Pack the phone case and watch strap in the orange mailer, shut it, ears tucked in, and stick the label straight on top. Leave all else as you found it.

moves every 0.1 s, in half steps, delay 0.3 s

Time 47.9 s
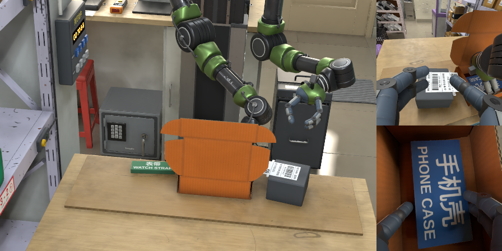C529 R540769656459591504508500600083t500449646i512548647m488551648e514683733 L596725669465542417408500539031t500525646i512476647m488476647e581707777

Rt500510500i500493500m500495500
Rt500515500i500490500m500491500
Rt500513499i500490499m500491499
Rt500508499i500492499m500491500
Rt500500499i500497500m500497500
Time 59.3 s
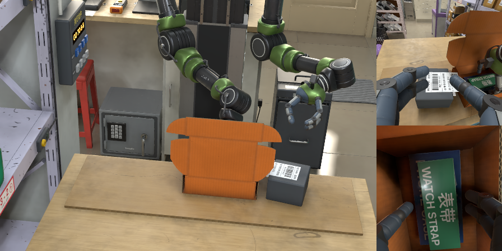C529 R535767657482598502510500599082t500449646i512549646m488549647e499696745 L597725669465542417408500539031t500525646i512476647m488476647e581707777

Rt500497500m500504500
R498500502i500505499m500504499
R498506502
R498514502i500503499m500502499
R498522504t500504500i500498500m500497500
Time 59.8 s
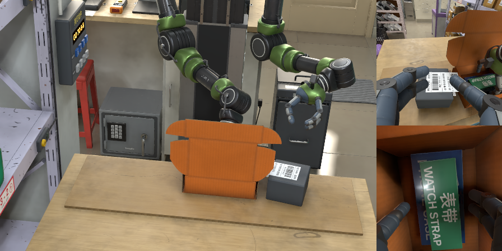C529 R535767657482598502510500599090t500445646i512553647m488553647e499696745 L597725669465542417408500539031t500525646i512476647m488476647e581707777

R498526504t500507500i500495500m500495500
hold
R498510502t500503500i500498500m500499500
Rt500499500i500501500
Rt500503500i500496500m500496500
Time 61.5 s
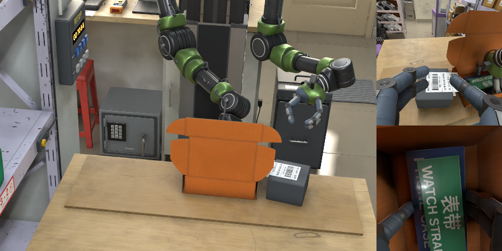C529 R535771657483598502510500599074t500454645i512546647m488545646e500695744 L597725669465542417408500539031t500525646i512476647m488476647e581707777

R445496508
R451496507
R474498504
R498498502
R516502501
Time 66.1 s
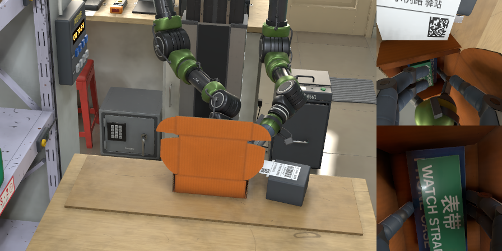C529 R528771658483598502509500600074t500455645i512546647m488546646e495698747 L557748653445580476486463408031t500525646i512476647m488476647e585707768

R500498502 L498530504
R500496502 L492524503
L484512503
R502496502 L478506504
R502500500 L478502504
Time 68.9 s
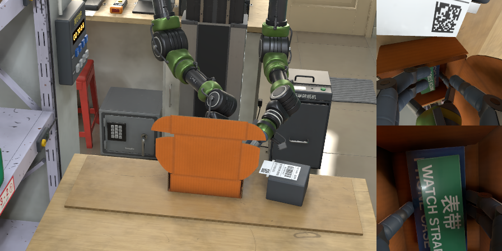C529 R525770659483598501510500600074t500455645i512546647m488545646e493699749 L553753653445580476486463408030t500525646i512479645m488476647e584707769

R506502500 Li500493503
hold
Li500492503
hold
L500508502i500491503
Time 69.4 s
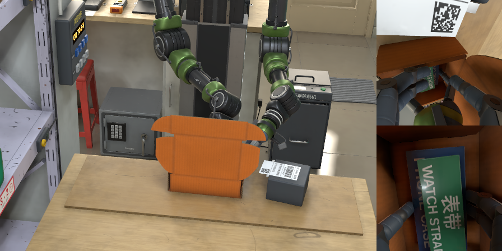C529 R528771658483599502509500600074t500455645i512546647m488545646e495698747 L553753653445580476486463408030t500525646i512479646m488476647e584707768

hold
Li500491503
Rt500507500i500494500m500494500 Li500490503
Rt500501500i500500501m500500501
Rt500499500i500502500m500502500 Li500489503
Rt500498500i500503500m500503500
Rt500496500i500503500m500504500 Li500488503
Ri500503500
Ri500501500m500504500 Li500487503
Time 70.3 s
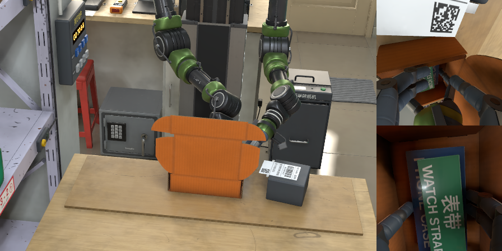C529 R528771658483599502509500600077t500453645i512548647m488547647e495698747 L553753653445580476486463408031t500525646i512478646m488476647e584707768

Rm500505500
R500498502t500497499 Li500487503
R500492502m500506499 Li500487503
R500486502i500501499m500506499 Li500486503
R500478502m500506499
R498474502t500505500i500496499m500496500
R498472502t500506500i500495500m500495500 Li500486503
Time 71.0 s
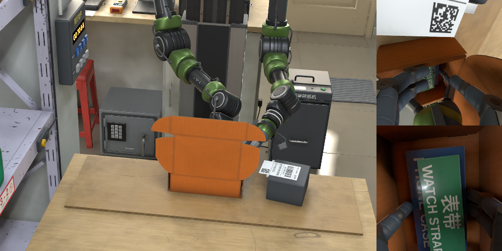C529 R528771658483599502509500600082t500450645i512549647m488548647e495698747 L553753653445580476486463408031t500525646i512477646m488476647e584707768

R498472500i500495500
R500472500t500505500i500495500m500495500 Li500485503
R500472500t500504500i500497500m500497500
R500472500t500510500i500493500m500493500
R498476502t500503500i500498500m500498500
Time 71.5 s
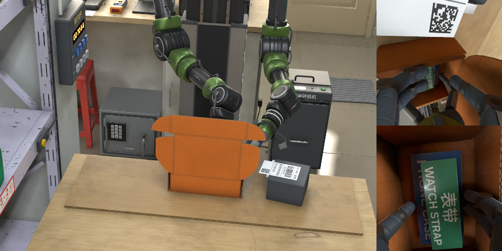C529 R528766658483598501509501600073t500454645i512545646m488545647e495699748 L553752653445580476486463408031t500525646i512477646m488476647e584707768

Rt500499500 Li500484504
hold
Ri500501500m500501500
hold
Li500484503
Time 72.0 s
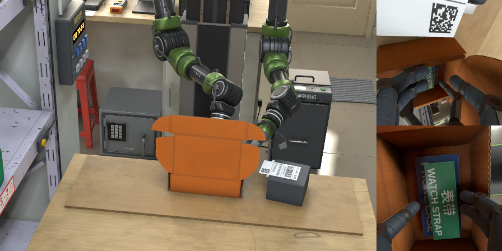C529 R528761658483598501509500600062t500461645i512540646m488540647e495699749 L553752653445580476486463408031t500525646i512477646m488476647e584707768

hold
hold
R500500500 Li500483503
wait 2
R502466502 L499482512
R503434508500502498500t500504500i500496500m500496500 L501456518498504498500
R512412523503516484500t500512500i500488500m500488500 L514436535487518485500i500484502
R523414544508536468500t500512500i500488500m500488500 L531428548472538468500i500500499
R528434560512562449500t500512500i500488500m500488500 L544440555453558449500i500511498
R527456568517582433500t500504500i500497500m500497500 L553454552440574438500i500513498
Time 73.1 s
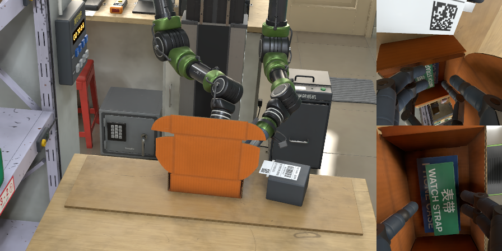C529 R529757658483599501510500600064t500459645i512540646m488540647e494699749 L553750653445580476485463408036t500525646i512466649m488476647e584707769

R514472563519598425500t500512497i500491498m500491498 L552466536428584433500i500510498
R498478556521604423500t500502500i500498500m500498500 L547470515422588434500
R475480544521608425500t500510497i500492498m500491498 L538476495418590440500
R455478537521610427500t500497502i500500501m500500501 L532482476416592444500
R436476530523610429500i500501501 L529494452415596450500
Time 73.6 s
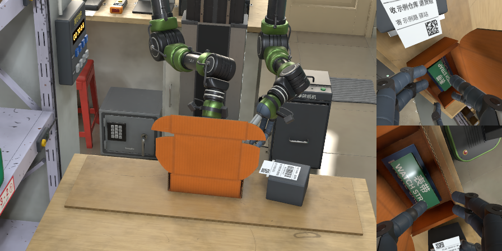C529 R534745669520598508547483587035t500474645i512526646m488526646e490702754 L562740662463587468440451437033t500525646i512473647m488476647e584707777

R422474525523612429500t500495502 L529508430417600456500
R409472518525610430500 L528518408418600466500
R399472513525610428500 L525522397421596479500
R391472507527608428500 L516506411424582493500
R388474500529608426500 L507488434432564503500
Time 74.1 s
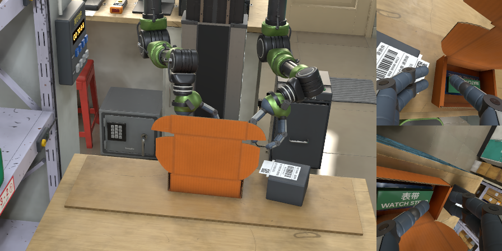C529 R527740676565574486574441531030t500476646i512523646m488523647e478706769 L569737656465574442406468515032t500525646i512476646m488476647e585707769

R388478494531606422500 L500482464451540509500
R389484486534602420500
R392494472538596416500
R399504457544590413500 L498496502496502500500
R410518442550582409500
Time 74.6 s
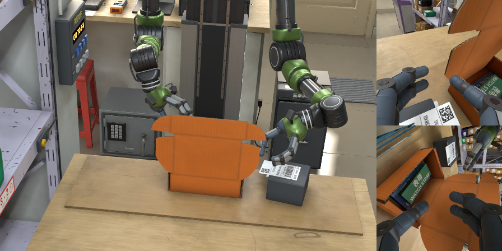C529 R506734675569545444534411471031t500475646i512524647m488523647e474707787 L572738639437546438429497570032t500525646i512476646m488476647e593702744

R423524427559572406500
R442526414567558404500
R462522405573544403500
R484510409572528413500
R500500420565516426500
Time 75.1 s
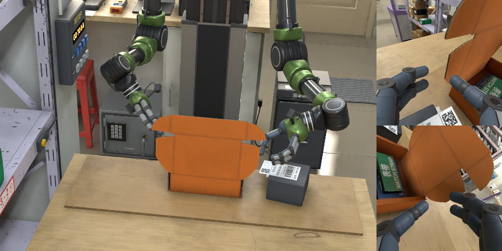C529 R486735665548532418455429446031t500475646i512524647m488523647e475707785 L571737639434542437431500572032t500525646i512476646m488476647e594702742

R506494448545508451500
R506494474
hold
R502496500502500496500
R500498502
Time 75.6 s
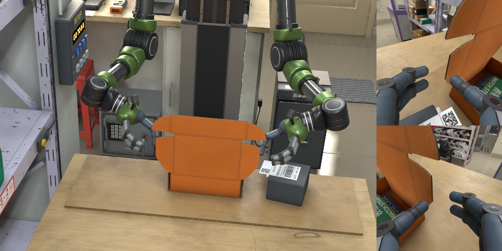C529 R482738648551542425419494442031t500475646i512524647m488523647e467705762 L571737639434542437431500572032t500525646i512476646m488476647e594702743

hold
hold
hold
R524498498 L474500500500502500500
R551498493 L448500500500504500500
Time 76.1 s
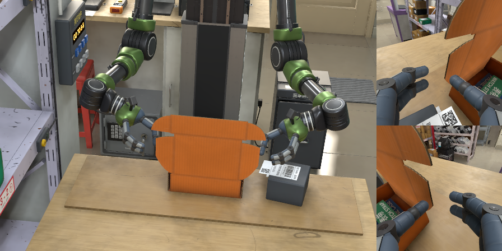C529 R482737647553542426419500442031t500475646i512524647m488523647e467704759 L571737639434542437431500572032t500525646i512476646m488476647e594702743

R571500489500502500500 L426500503500500500500
R575502489500512500500 L421500505500490500500
R567504495500532500500 L431504507500470500500
R552504502500550502500 L447504512500450498500
R537502513502564502500 L465502518502436498500
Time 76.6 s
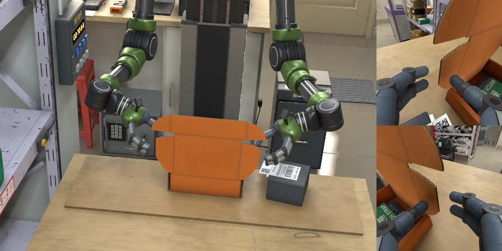C529 R488737646553542426418500442031t500475646i512524647m488523647e468704760 L565737638434542438432500573032t500525646i512476646m488476647e592702743

R525498518506570502500 L478498523506430496500
R519498519508572501500 L484496523508428497500
R517498517510574501500 L485496521510426497500
R519496513510572499500 L483496519510428497500m500503499
R525494514512570499500m500497499 L479496519512430499500m500504499
